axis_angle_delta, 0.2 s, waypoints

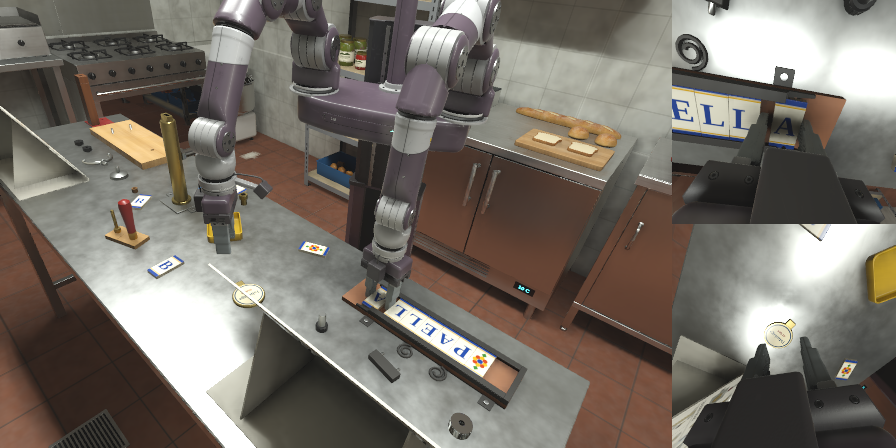R 496 -187 142, -1 0 -100, -91 -42 1, 43. L 395 133 26, -1 0 -100, -35 -94 1, 43. Base. Camera 1039 241 639, -79 -27 -55, -37 93 6

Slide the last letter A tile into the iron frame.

right position: 0.0 0.0 0.0
left position: 0.7 1.8 0.0; rotation: 0.51 0.16 0.84 0.7
base: 0.0 0.0 0.0
